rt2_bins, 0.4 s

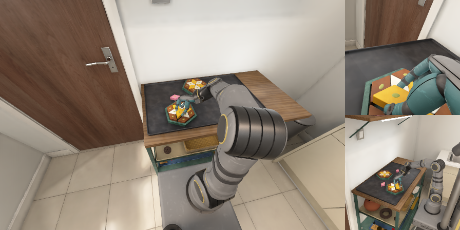R 409 33 62, -25 40 -88, 84 54 1, 19, tips 12 15 105, 12 55 106, 5 37 56. Base. Camera 15 144 528, 62 -12 -77, -19 -98 0

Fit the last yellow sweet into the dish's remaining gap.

0 129 129 128 128 128 128 244 128 128 128 128 128 128 128 128 128 128 128 128
